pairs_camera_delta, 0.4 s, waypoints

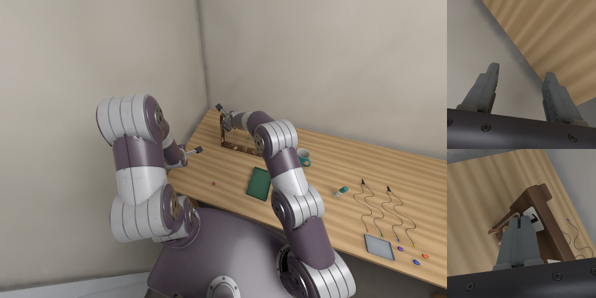R 10 -150 844, -22 -12 97, 56 -83 2, 2. L -201 26 752, -11 -4 99, 13 99 5, 57. Camera 1635, 0 -60 -80

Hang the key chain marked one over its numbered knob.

R: position x=+0 y=-1 z=+0 grip=+11 | L: position x=+0 y=+0 z=+0 rotation rx=+0.0 ry=-0.1 rz=+0.0
